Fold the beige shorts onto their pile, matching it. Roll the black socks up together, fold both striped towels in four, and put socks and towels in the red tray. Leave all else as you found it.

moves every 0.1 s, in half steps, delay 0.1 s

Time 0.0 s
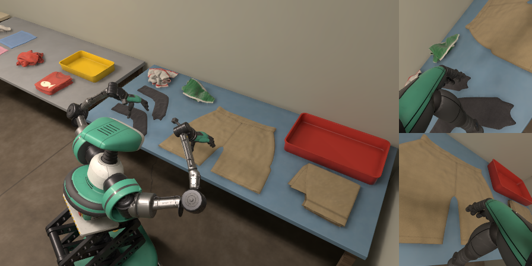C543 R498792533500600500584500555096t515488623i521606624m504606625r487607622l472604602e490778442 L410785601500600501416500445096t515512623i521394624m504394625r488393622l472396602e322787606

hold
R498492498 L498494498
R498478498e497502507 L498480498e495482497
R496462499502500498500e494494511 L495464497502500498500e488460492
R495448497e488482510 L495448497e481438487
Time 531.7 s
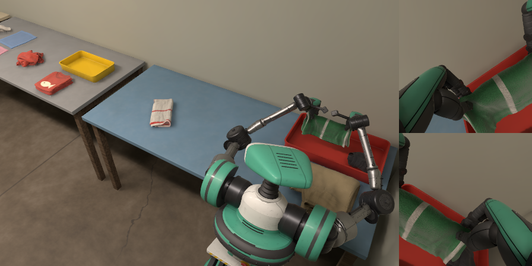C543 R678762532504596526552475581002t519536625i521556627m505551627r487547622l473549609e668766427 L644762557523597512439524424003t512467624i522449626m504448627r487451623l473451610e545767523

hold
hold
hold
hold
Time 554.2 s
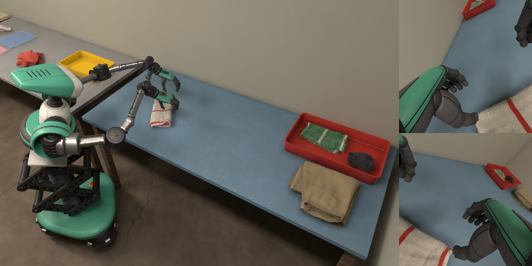C543 R454790618510599511599489506058t515510624i521583625m504583625r487584622l472585609e393772536 L454790661510599489401511504058t515490625i521417626m504417625r488416622l472414609e346770685

B496509497
B497508497
B497508497
B497507497
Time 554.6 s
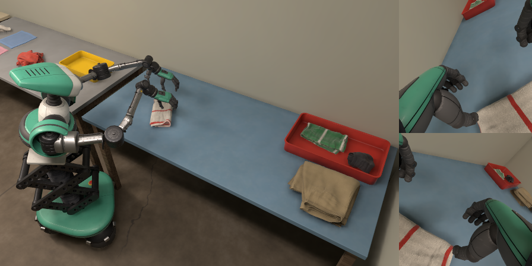C543 R452790620510599511599489505058t515510624i521583625m504583625r487584622l472585609e391772538 L452790663510599489401511505058t515490625i521417626m504417625r488416622l472414609e344770687

B497506498
B498505498
B498505498
B498504498
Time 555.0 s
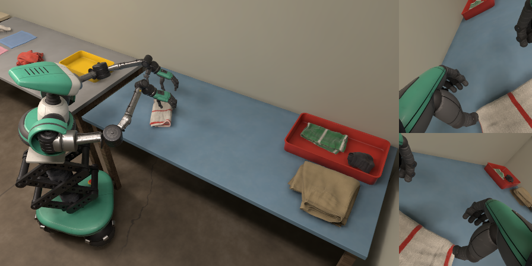C543 R451790621510599511599489505058t515510624i521583625m504583625r487584622l472585609e389772539 L451790664510599489401511506058t515490625i521417626m504417625r488416622l472414609e344770689

hold
B499501500
hold
hold
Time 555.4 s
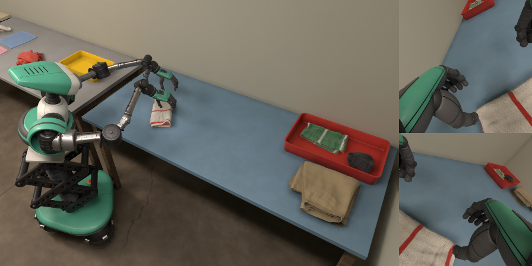C543 R450790621510599511599489504058t515510624i521583625m504583625r487584622l472585609e388772540 L451790665510599489401511506058t515490625i521417626m504417625r488416622l472414609e343770690

hold
hold
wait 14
R501526496499500504500 L501526496501500504500
R503552493500500508500 L503550493500500508500
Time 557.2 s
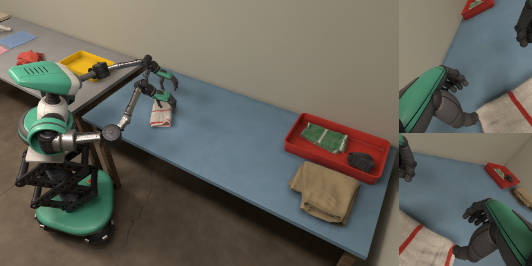C543 R450790621510599511599489504058t515510624i521583625m504583625r487584622l472585609e388772540 L451790665510599489401511506058t515490625i521417626m504417625r488416622l472414609e343770690

R505568493500500512500 L505566493500500512500
R505560493500500512500 L505560493500500512500
R503554493500500512500 L503556493500500512500
R503550495500500510500 L501548496500500510500
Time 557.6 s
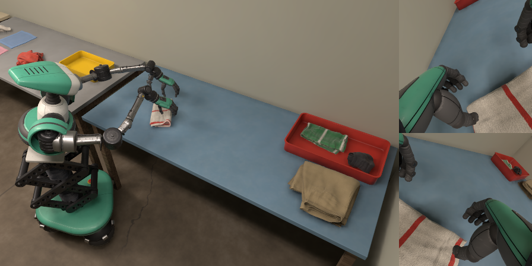C543 R451802620502599511600497504058t515510624i521583625m504583625r487584622l472585609e387777540 L451803663502599489400502506058t515490625i521417626m504417625r488416622l472414609e345773688

R502542498500500510500 L502542498502500510500
R502538500498500509500 L502538498501500508500
R500534500500500508500 L502534498501500508500
R500530500499500506500 L500530500501500506500
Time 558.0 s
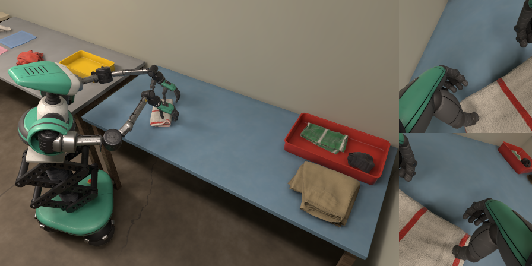C543 R451811619495599510600504504058t515510624i521583625m504583625r487584622l472585609e386781541 L452811663495599490400496506058t515490625i521417626m504417625r488416622l472414609e348775685

R500526498501500506500 L500526500501500506500
R500524500499500504500 L500524500501500506500
R500520500499500506500 L500520500501500506500
R500516500 L500516500501500504500
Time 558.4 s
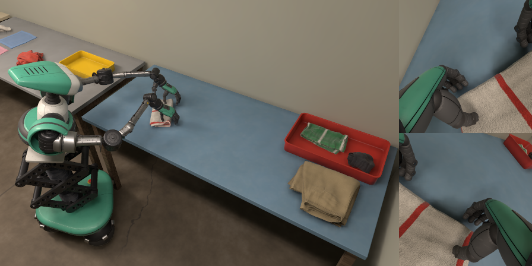C543 R451817619491599510600508504058t515510624i521583625m504583625r487584622l472585609e386783542 L452817663491599490401491506058t515490625i521417626m504417625r488416622l472414609e349777683

hold
L500506500500500502500t501500499
hold
R500502500500500500500
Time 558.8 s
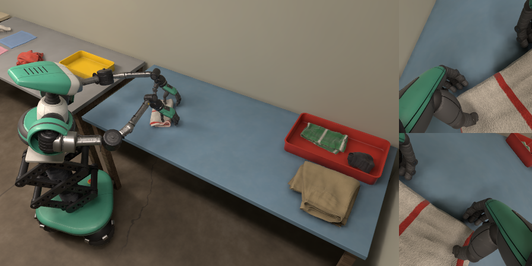C543 R451818619490599510599510504058t515511624i521583625m504583625r487584622l472585609e385783542 L452818663489599490401489506058t515489624i521417626m504417625r488416622l472414609e350777681

hold
Rt500506500i500495500m500495500r500495500l500495500 L498504500t500494501i500505500m500505500r500505500l500505500
R498502500 L496504501
R496502501i500495500m500495500r500495500l500496500 L494504501i500505500m500505500r500505500l500505500
R496504499t500505500i500495500m500495500r500495500l500496500e503498493 L494504501i500505500m500505500r500505500l500505500
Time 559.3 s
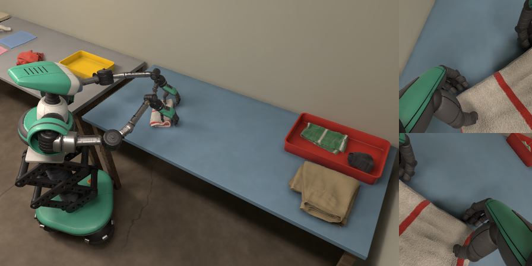C543 R451818619489599510599510504051t515513624i521579625m504579625r487579622l472581609e385783542 L451818663488599491401489506051t515487625i521421626m504421625r488420622l472419609e350777681

R496504499t500505500i500495500m500495500r500495500l500496500 L494506501t500496500i500505500m500505500r500505500l500505500
R496502499i500495500m500495500r500495500l500496500 L494506501t500496500i500506500m500505500r500505500l500505500
R496504499t500505500i500496500m500495500r500495500l500496500 L494506501t500496500i500506500m500505500r500505500l500505500
R496504499i500496500m500495500r500495500l500496500 L494506501t500496500i500506500m500505500r500505500l500505500
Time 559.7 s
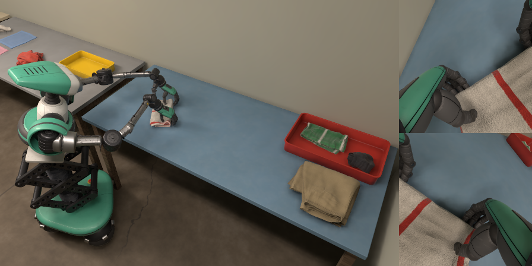C543 R450818619489599510599510504041t515517624i521573625m504573625r487573622l472576609e386783541 L450817663489599491401489506041t514483624i521428626m504427625r488426622l472425609e349777683

R496504499t500505500i500496500m500495500r500495500l500495500 L494506501t501495500i500506500m500505500r500505500l500505500
R494502499i500496500m500495500r500495500l500495500 L494506501t501495500i500506500m500505500r500505500l500505500
Rt500505500i500496500m500495500r500495500l500495500 L494506501t500495500i500506500m500505500r500505500l500505500e492498510
R496504501t500505500i500496500m500495500r500495500l500495500 L494506501t500495500i500507500m500505500r500505500l500505500e492498510
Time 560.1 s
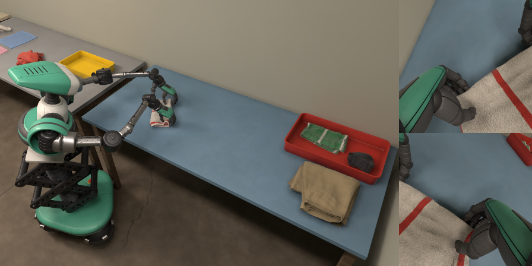C543 R448818619489599510599510504031t515521624i521568625m504566625r487567622l472570609e386783541 L449817663489599491401489506030t515479624i521435626m504433625r488433622l472432609e348777684

R494504501t500505500i500496500m500494500r500495500l500494500 L494506501t500495500i500507500m500505500r500506500l500505500e491500508
R494504499t500505500i500495500m500494500r500495500l501494500 L494508501t500494500i500508499m500505500r500506500l500505500e493502507
R494504499t500506500i500495500m500494499r500495500l501494500 L494508501t500494500i500508499m500506500r500506500l500505500
R494506499t500506500i500495500m500493499r500494500l500494500 L494508501498500500500t501493500i500508499m500506500r500506500l500505500
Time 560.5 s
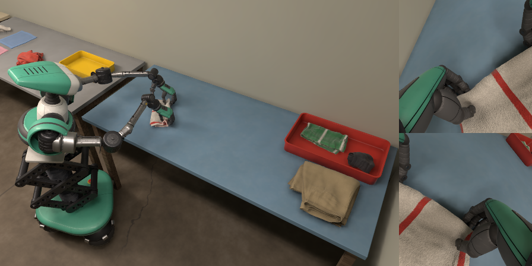C543 R447818619490599510599510504023t515524625i521564626m504561626r487561622l472562609e386783540 L448817663489599491401489506020t514475625i521441626m504439626r488440622l472438609e347777685

Rt500507500i500494500m500493499r500494500l500494500 L492508501t501492499i500508499m500506499r500506500l500505500
R494506501t500503500i500493500m500493499r500494500l500494500 L492508501t501497500i500508499m500506500r500506499l501505500
R494506499i500492499m500498498r500494500l500494500 L492508501i500503499m500506500r500506499l501506500
R492506500i500491499r500494499l500494500 L492510501m500506499r500506500l500505500
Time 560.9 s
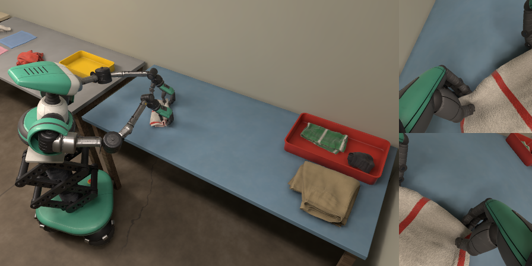C543 R446817619490599510599510504018t516525625i521559627m503558627r487554622l472555610e386784540 L447817663489599490401490507013t514473625i522446627m504445626r487447622l472445609e346777686

R494506499t499503499i500491499m501499499r500494499l500495500 L493510503i499501499m500507499r500505500l500505500
R494506499i499491498 L493508503t501487497i499508497m500504498l500504500
R494506499t501521494i498488495m501495498r501500500l500501499 L493510503t503470490i498517494m501507496r500503499
Rt503537486i498481491m500491496 Lt505456480i498525489m501511493
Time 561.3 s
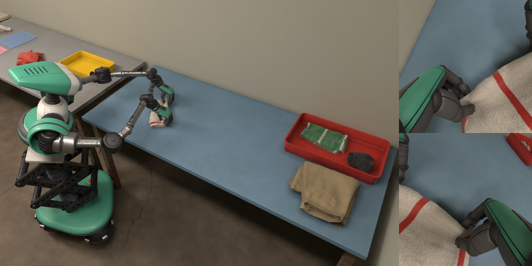C543 R445818619490599510599510504014t516526625i521553626m504557625r487548622l472549610e386784539 L446817663489599490401490507010t515472625i521446626m504448626r487451622l472451609e345777687

Rt505547477i498476487m500488494r500501500 Lt506454476i497527487m501513492
Rt506544477i499475487 Lt507455476i498527486m501514492
Rt506543477i500474487m501488495r500498500l500498501 Lt507455476i497528486m501515492
Rt506544477i498473487r500497500 L498508502t507454476m502516492
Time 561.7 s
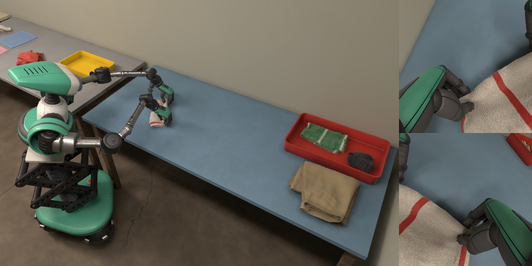C543 R445818619490599510599510504007t516532624i521554626m503555625r487550622l472551609e386785539 L445817663489599490401490507006t515469624i521447626m503448626r487451622l472451609e345777687

Rt505544476i497472486m502487494
Rt505545476i496471486m502487494 Lt506454475i496528485
R500500500m502486494 L498504502t506453475i496529485m501517491
R498490500500500498500 L496494501500500498500
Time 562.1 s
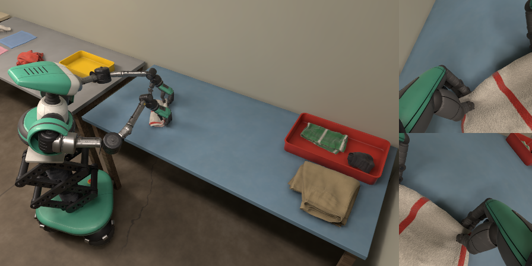C543 R445818619490599510599510504007t516532624i522553627m504554625r487548622l472549610e386785539 L445817663489599490401490507006t515469625i522448626m504448627r487451622l472451609e345777687

R496480501t505546475i496471485 L494482501501500496500
R494474501501500496500 L492476500501500494500
R492470501501500494500 L490470500499500494500
R490470500501500494500 L489472498499500494500
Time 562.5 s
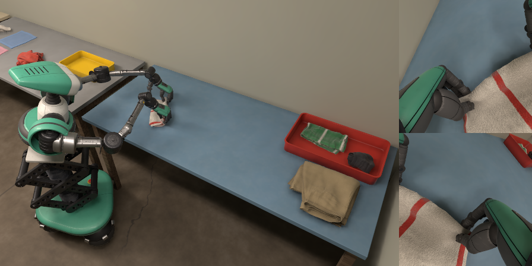C543 R444814619492599510600508504007t517532625i522553626m507554626r487548622l472549610e386784538 L444814663492599490400492506005t515468625i521448626m503448627r487451622l472451609e343776689

R490470500499500494500 L492472500499500494500
R490472500499500494500m498485492 L492472500499500494500
R490474502500500492500 L490472500499500494500
R490474500501500494500 L488472500499500494500
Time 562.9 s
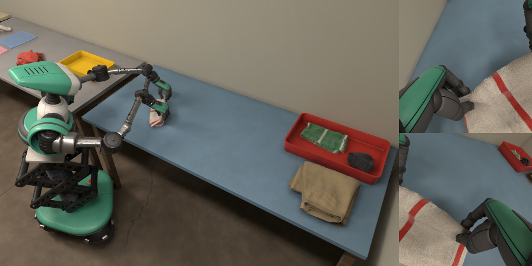C543 R442808619496599510600503504007t517532625i522553626m509554626r487548622l472549610e387782537 L443808663496599490400497506005t515468625i521448626m503448627r487451622l472451609e341775691

R490480500501500494500 L490478500499500494500
R496488499
hold
hold
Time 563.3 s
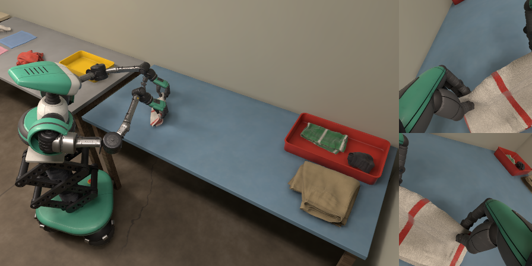C543 R441805619500599511600500504007t517532625i522553627m509554626r487548622l472549610e387782536 L441804663499599489400500506005t515468625i521447626m503448627r487451622l472451609e338775693

hold
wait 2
R488488500500500498500e503492493 L488488500500500498500
R476478501499500496500 L478478500501500496500
R471468499501500494500 L474468501501500494500
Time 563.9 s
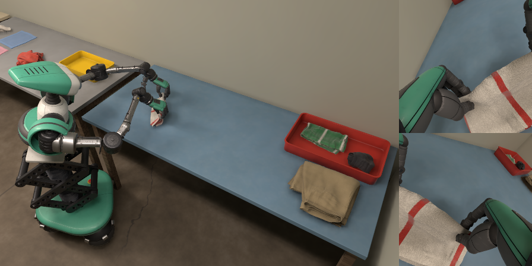C543 R441804619500599511600500504007t517532625i522553627m509554626r487548622l472549610e387781536 L441804663499599489400500506005t515468625i521447626m503448627r487451622l472451609e338775694

R476464501501500494500 L476466501499500494500
R484462499501500494500 L484464501499500494500
R490462500499498494500 L490462500499500494500
R494458499499498494500 L494456499499500492500e491484508
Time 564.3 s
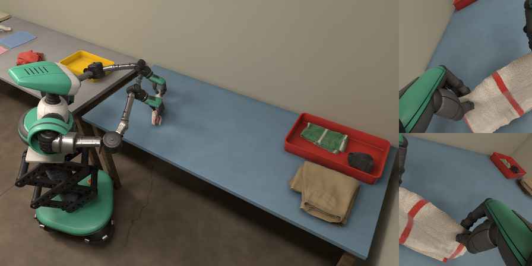C543 R436797620504599511600495504007t517532625i522553627m509554626r487548622l472549610e388780535 L436798663503599489400504506005t515468625i521447626m503448627r487451622l472451609e333773697

R496452501500500492500 L496452499499500492500e493482505
R496448501500500492500 L498448500500500490500
R498448500500500492500 L498448500500500490500
R498454500500498492500 L498454500500498492500
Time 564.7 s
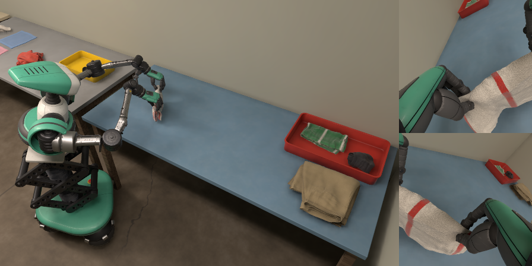C543 R435788620509599511599490504006t517533625i522553627m509554626r487548622l472549610e388775536 L436788663509599489401510506005t515468625i522447626m503448627r487451622l472451609e332770698

R500460498500498492500 L500458498499498494500
R503464493501496494500 L503464493499496496500
R508466488501494496500 L504466489499494496500
R511468482502492498500 L507466482501492496500
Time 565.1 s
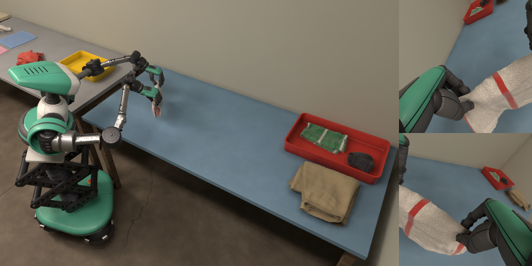C543 R435780619514598511599485505006t517533624i522554627m509555626r487548622l472549610e389772536 L436780663513598489401514505005t515467625i522447626m503448627r487451622l472451609e332768698

R516468477502492498500 L510466476501492496500
R521468470499492496500 L514468469501492496500
R524468465499492496500e504484469 L516470464499492496500
R529470460501492496500 L518472458499492496500m502518490e529482480
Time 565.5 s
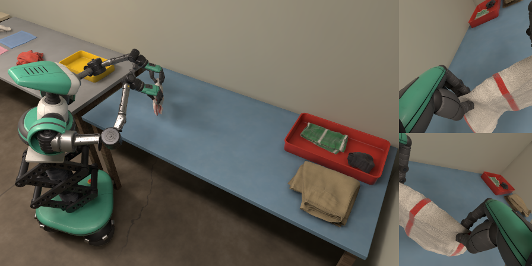C543 R439774615515598512598483511006t518533625i522554627m509555626r487548622l472549610e389770532 L438773658517598490401517499005t515467625i522447626m503448627r487451623l472451609e336766696

R532472455502492498500 L520472454501492496500
R537474450502492498500 L523472449501492496500
R541476445501492496500 L524476445499492496500
R544480441501492496500 L529476440499492496500
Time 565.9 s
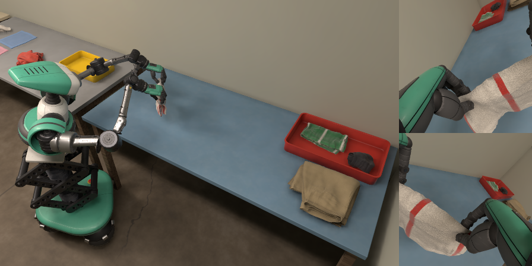C543 R445768606516598514597482516006t518533625i522554627m509555626r487547622l472549610e390768525 L442768649519598491402519494005t514467624i522447626m504448628r487451623l472451609e342763691

R545480438499492496500 L531480437501492496500
R549482434499492496500 L532480431501492496500
R552484431501492496500 L533484429501492496500
R555488426502492498500 L535486424501492496500e542478441
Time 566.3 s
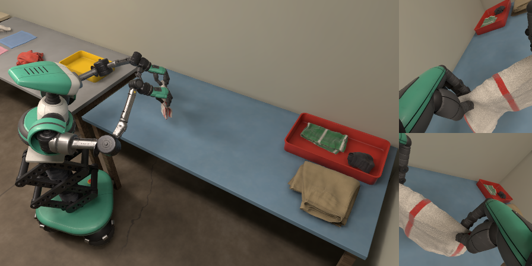C543 R454764594518597515595479522006t518533624i522554627m509555626r487547622l472549610e389768517 L448764637522597492403521488005t514467624i522447626m504447628r487451623l472451609e351760682

R554490429502492498500 L535490426501494496500e536478442
R535494451 L521494451
L508496480500498498500
L500498502
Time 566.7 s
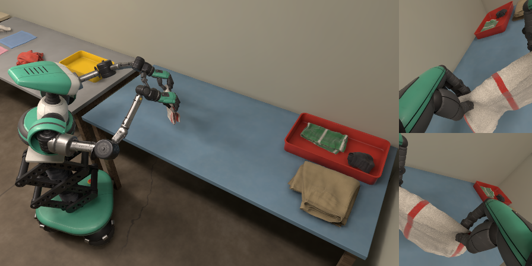C543 R464762581519597516594478526006t518533624i522554627m509554626r487547622l472549610e388768511 L455762623523597494404522485005t514467624i522447626m504447628r487451623l472451609e358756671

hold
hold
hold
hold
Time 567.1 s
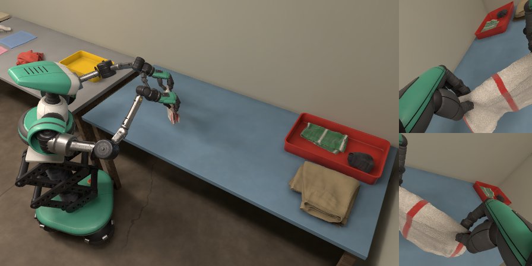C543 R464762581519597516594478526006t518533624i522554627m509554626r487547622l472549610e388768511 L455762623524597493404523484005t514467624i522447626m504447628r486451623l472451609e358756671

L498498500
hold
hold
hold
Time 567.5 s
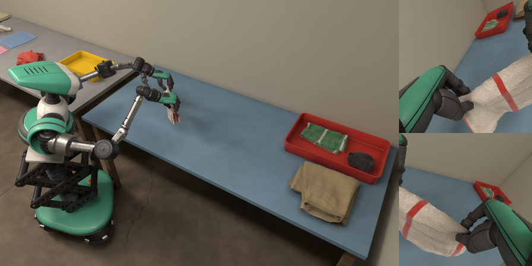C543 R464762581519597516594477526006t518533624i522554627m509554626r487547622l472549610e388768511 L455762623524597493404523484005t514467624i522447626m504447628r486451623l472451609e358756671

hold
hold
hold
hold
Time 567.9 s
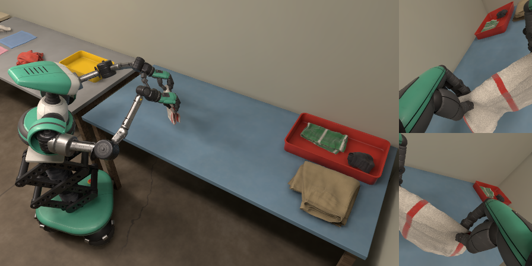C543 R464762581519597516594478526006t518533624i522554627m509554626r487547622l472549610e388768511 L455762623524597493404523484005t514467624i522447626m504447628r486451623l472451609e358756671

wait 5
B501499500
B502496502
B503492503
B505488505
B507484505
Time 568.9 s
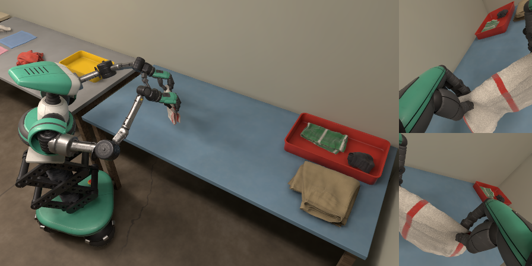C543 R465762580519597516594478526006t518533624i522554627m509554626r487547622l472549610e389768510 L456762623524597493404523483005t514467624i522447626m504447628r486451623l472451609e359756670

B509480507
B511476508
B512473510
B514469512
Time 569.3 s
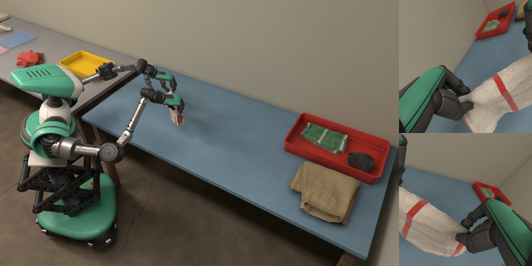C543 R471762577518597517593477528006t518533625i522554627m509554626r487547622l472549610e395768505 L460762619524597494404523481005t514467624i522447626m504447628r486451623l472451609e362756665

B515466513
B517463514
B519460515
B521456516
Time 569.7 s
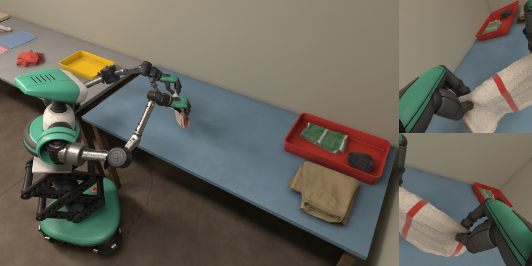C543 R479762571518597517592477532006t518533625i522554627m509554626r487547622l472549610e406768497 L467762613524597495405523478005t514467624i522447626m504447628r486451623l472451609e367756656

B522453517
B523450518
R500498498 B524447520
B525444521
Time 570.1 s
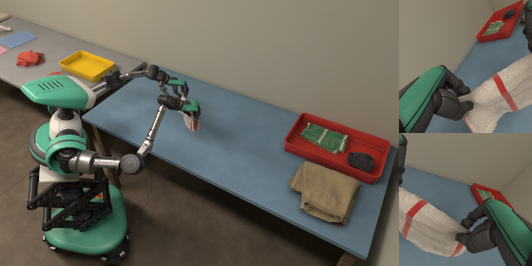C543 R492762564517597518591477536006t519533625i522554627m509554626r487547622l472549610e422768487 L478762605525597496406523473005t513467624i522447626m504447628r486450623l472451609e376756643

B526442522
B528440522
B530438523
B531435524
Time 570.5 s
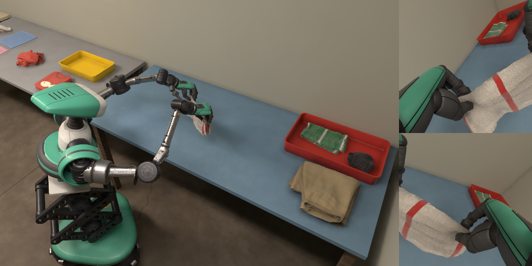C543 R508762556516597519588477541006t519533625i522554627m509554626r487547622l472549610e442768475 L491762596525597498408523468005t513467624i522447626m504447628r486450623l472451609e386756628

B531433525
B531432525
B532431525
B533429526
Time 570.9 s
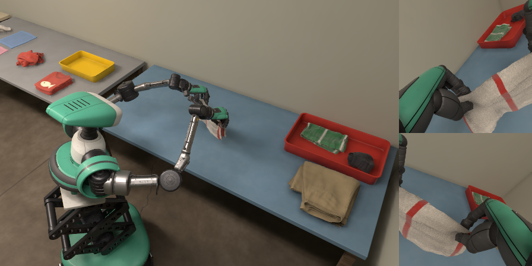C543 R526762548514597520585477547006t519533625i522554627m509554626r487547622l472549610e466768463 L507762586525597499411523462005t513467624i522447626m504447628r486450623l472451609e400756612

B534428527
B535427527
B535426527
B535425528
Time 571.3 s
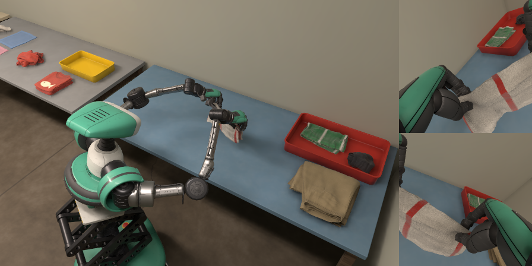C543 R547762540513597521581477554006t519533625i522554627m509554626r487547622l472549610e493768451 L525762578525597501414523455005t513467624i522447626m504447628r486450623l472451609e416756595

B535425528
B536425528
B535425528
B535426528
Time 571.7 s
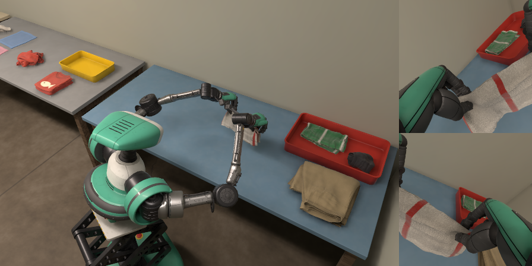C543 R569762535511597522577477560006t519533625i522554627m509554626r487547622l472549610e522768441 L544762570525597503417523448005t512467624i522447626m504447628r486450623l472451609e435756579

B535426527
B535426527
B534427527
B534428527
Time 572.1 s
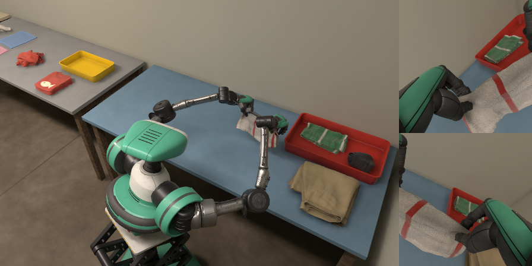C543 R592762531509597523572477566006t519533625i522554627m509554626r487547622l472549610e552768434 L564762564524597505422523442005t512467624i522447626m504447628r486450623l472451609e454756565

Rm496486493 B533429526
B533430526
Lr502509496 B532432525
Rt503546475 B531434524
